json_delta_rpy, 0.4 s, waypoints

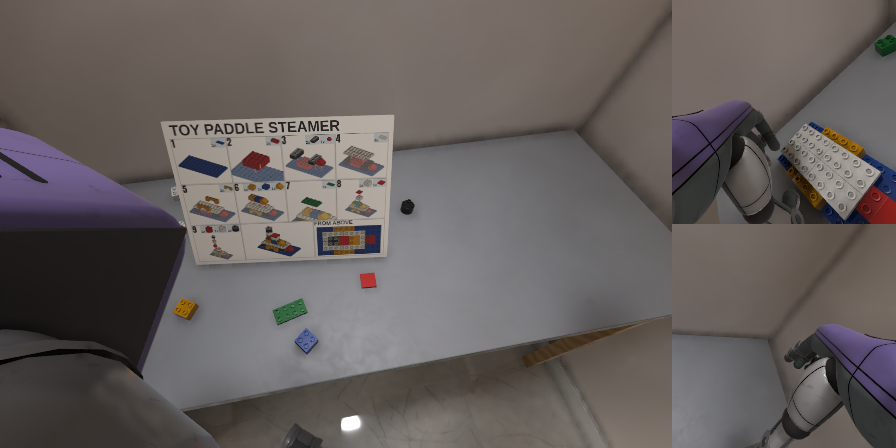R 494 -192 600, 0 0 -100, 100 0 0, 96, tips 15 -12 123, 21 106 124, 4 106 125, -13 107 122. L 54 523 80, 1 2 -100, 44 -90 -2, 32, tips 16 -14 109, 16 -78 109, 6 -44 74, -10 -40 66. Base. Head 30 55. Camera 126 36 614, 50 29 -82, 50 -87 0

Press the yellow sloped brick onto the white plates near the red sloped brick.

{"right": {"position": {"x": 0.4, "y": -0.1, "z": -1.0}, "rotation": {"roll": 0.0, "pitch": 0.1, "yaw": 0.0}, "thumb": {"thumb_x": 0.0, "thumb_y": 0.1, "thumb_z": 0.0}}, "left": {"position": {"x": 29.5, "y": 2.6, "z": 36.7}, "rotation": {"roll": -0.5, "pitch": 0.1, "yaw": -28.9}, "grip": 0.24, "thumb": {"thumb_x": 0.6, "thumb_y": -8.6, "thumb_z": -3.5}, "index": {"index_x": 0.9, "index_y": 7.4, "index_z": -3.4}, "middle": {"middle_x": 0.0, "middle_y": 0.0, "middle_z": -2.3}, "ring": {"ring_x": 0.0, "ring_y": -0.2, "ring_z": -2.5}}, "base": {"forward": -0.2, "left": 0.1, "turn_left": 0.0}}
